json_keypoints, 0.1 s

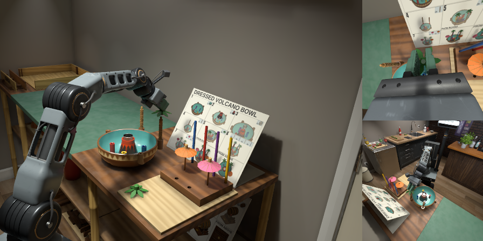R 691 2 244, 71 -23 -67, -31 -95 0, 17. Base. Camera -345 -635 668, 82 43 -37, 49 -87 6
{"arm": {"points": [606.6, 29.1, 325.1, 696.8, 19.4, 244.5, 685.5, -15.4, 244.4]}, "base": [0.0, 0.0, 0.000]}

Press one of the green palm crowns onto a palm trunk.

{"arm": {"points": [604.7, 27.7, 321.5, 693.1, 11.2, 241.4, 687.0, -7.9, 241.2]}, "base": [0.2, 0.0, -0.001]}
